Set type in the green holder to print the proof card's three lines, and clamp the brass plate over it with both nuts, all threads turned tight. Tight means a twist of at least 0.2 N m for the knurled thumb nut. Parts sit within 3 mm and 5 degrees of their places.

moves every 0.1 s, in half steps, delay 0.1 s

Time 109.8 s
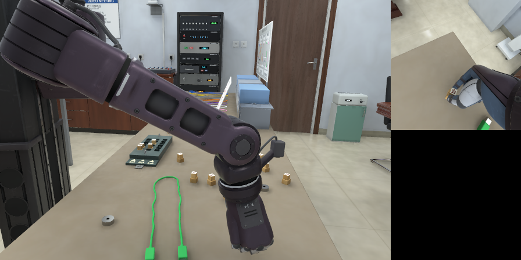C516 R522578355506577564522561424003t512526604i513549606m505537557r492535551l482534546e454498339

R402478536536550548500
R407472537535550549500
R412468538532548549500
R427470532527540544500
R447476525519528532500
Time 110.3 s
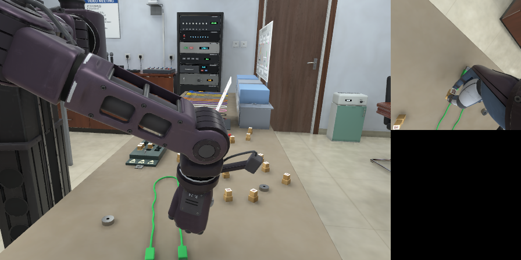C516 R500573364510558581467579448003t512526604i513549606m505537557r492535551l482534546e443498335

R470486514512516519500
R488494508505508509500
hold
hold
hold
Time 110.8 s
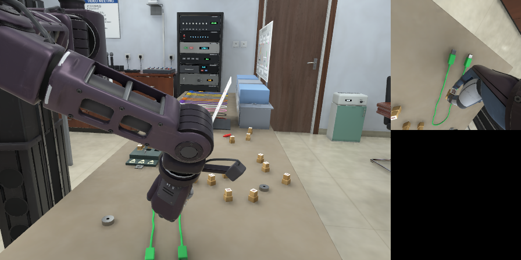C516 R493569368514552584449577461003t512526604i513549606m505537557r492535551l482534546e438497335

R499500501
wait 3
R500496500
R501484501e503484500
R501466501e501468501
R500450503e500456500
R500444503e496456498
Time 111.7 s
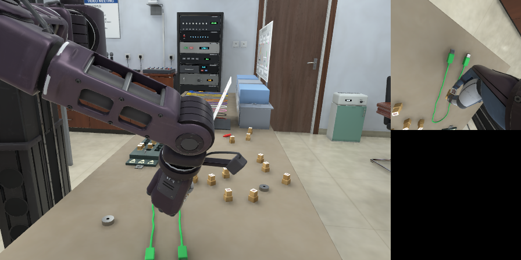C516 R493565367513552584449577461003t512526604i513549606m505537557r492535551l482534546e438495335

R499450501e497458500
R499456501e500460500
R500462503e503460500
R500462503e503460500
R500462503t502507499e503460500
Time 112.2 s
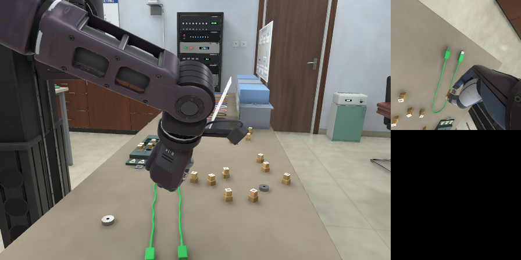C516 R493554367514552584449577461003t512526604i513549606m505537557r492535551l482534546e438485334

R500470503e507462502
Re507474502
hold
hold
hold
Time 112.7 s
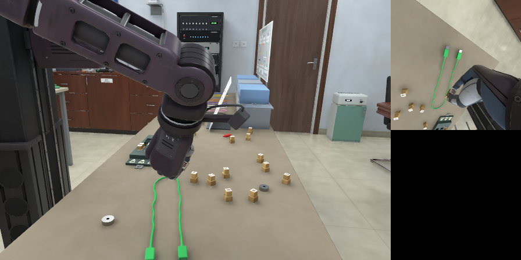C516 R493550368513552585449577461003t513527605i513549606m505537557r492535551l482534546e439478335

hold
hold
B502504501
B505512504
B510522508
Rt500507498i501494498 B514532512
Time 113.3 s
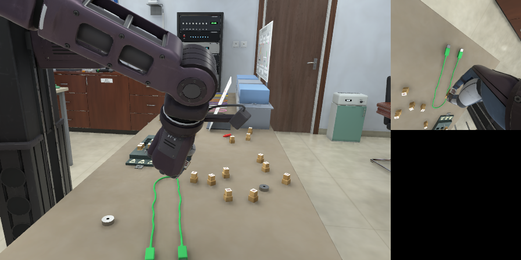C516 R494550370513551585449577461003t513527605i513549606m505537557r492535551l482534546e440478337

B518542515
B521551518
B524557520
B526562522
B527564524
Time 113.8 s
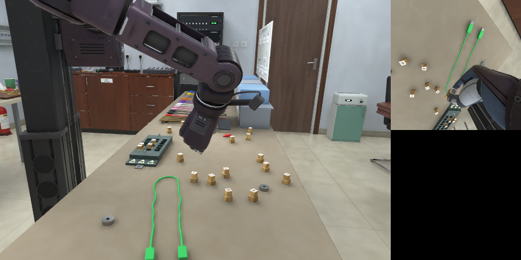C516 R506550402508552585452577458003t513527605i513549606m505537557r492535551l482534546e452478362

B527565524
B528566524
B527563522
B525559521
B522553519
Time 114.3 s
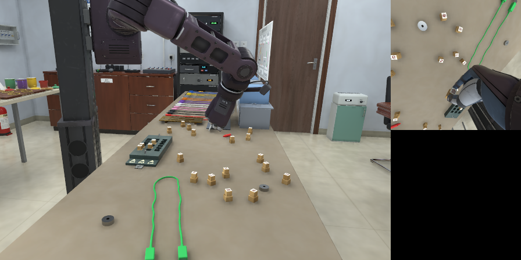C516 R519550446501552585455577454003t513527605i513549606m505537557r492535551l482534546e469478401

B520546517
B516538514
B512529510
B508518507
hold
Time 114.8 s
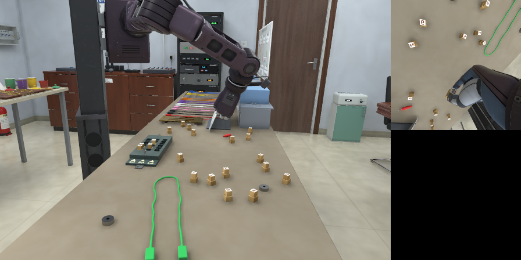C516 R525550473496552585457576452003t513527605i513549606m505537557r492535551l482534546e478478428

hold
hold
hold
hold
hold
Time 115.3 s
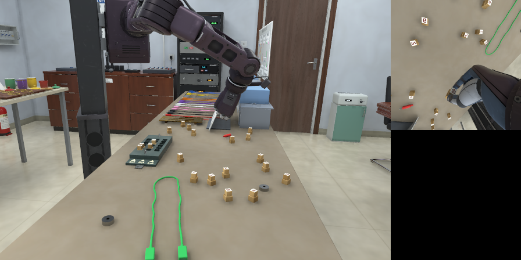C516 R525550473496552585458577452003t513527605i513549606m505537557r492535551l482534546e478478430

hold
hold
R497494497497508500500
R495488494492518500500
R488484484483536499500
